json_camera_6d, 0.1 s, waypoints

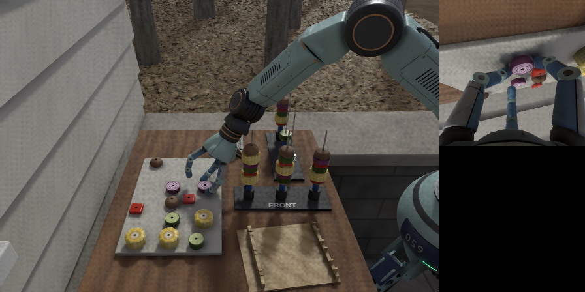R -49 96 960, -49 80 35, -44 12 -89, 46, tips 0 -9 147, 41 24 147, -33 19 147. Base. Camera 656, -1 -82 -57
{"arm": {"position": [-0.049, 0.096, 0.960], "rotation": [0.754, 0.586, -0.296, -0.439, 0.116, -0.891], "gripper": 0.046, "thumb": [0.000, -0.009, 0.147], "index": [0.041, 0.024, 0.147], "middle": [-0.033, 0.019, 0.147]}, "base": [0.000, 0.000, 0.000]}

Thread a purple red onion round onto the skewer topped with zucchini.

{"arm": {"position": [-0.050, 0.071, 0.943], "rotation": [0.754, 0.586, -0.296, -0.439, 0.116, -0.891], "gripper": 0.031, "thumb": [0.000, -0.008, 0.146], "index": [0.037, 0.021, 0.147], "middle": [-0.033, 0.019, 0.147]}, "base": [0.001, 0.000, 0.000]}
